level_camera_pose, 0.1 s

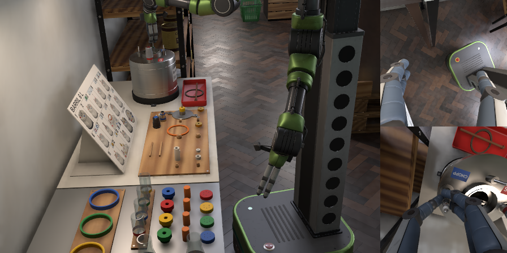R -220 619 2065, -1 100 3, 37 3 -93, 0, tips 0 -7 145, 12 4 146, -12 4 146. L 207 856 1219, -26 94 22, 36 -12 93, 126, tips 0 75 145, 12 -74 147, -12 -74 147. Base. Camera 868, -3 47 88, 100 6 0
R445655766499600503537503407000t500500500i500500500m500500500 L552714555474594522536488593126t500500500i500500500m500500500 B500500500

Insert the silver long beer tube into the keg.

R445658766499600503537503407000t500500499i500499500m500500499 L552714555474594523536488593126
